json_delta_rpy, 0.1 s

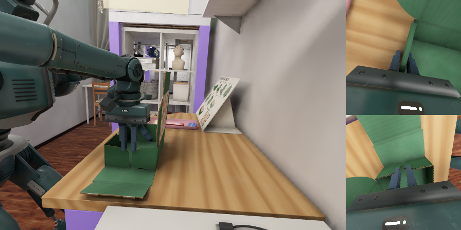R 457 -122 73, 1 1 -100, -100 6 -1, 16. L 476 110 26, 56 12 -82, 5 -99 -12, 18. Base. Camera 590 -614 285, -3 97 -23, 100 4 5

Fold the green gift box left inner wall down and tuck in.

{"right": {"position": {"x": 0.4, "y": 0.2, "z": -0.4}, "rotation": {"roll": 0.3, "pitch": 0.3, "yaw": -0.1}, "grip": 0.00}, "left": {"position": {"x": 0.1, "y": 0.1, "z": -1.1}, "rotation": {"roll": 0.4, "pitch": 0.4, "yaw": 0.7}, "grip": 0.45}}
